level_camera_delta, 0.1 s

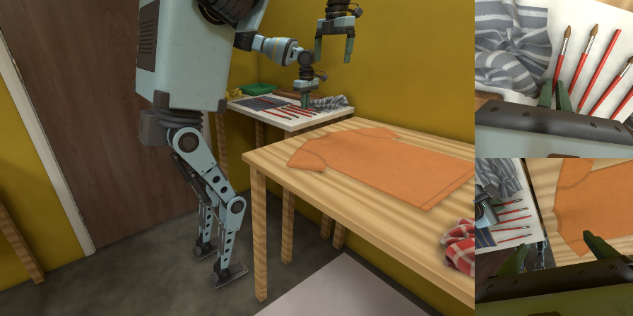R 316 89 905, 0 100 0, 53 0 -85, 110. L 293 312 1129, 0 100 0, -85 0 -53, 9. Base. Camera 1127, -3 44 90, 100 6 0

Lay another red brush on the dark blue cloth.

L499492499500500500497 B500500500
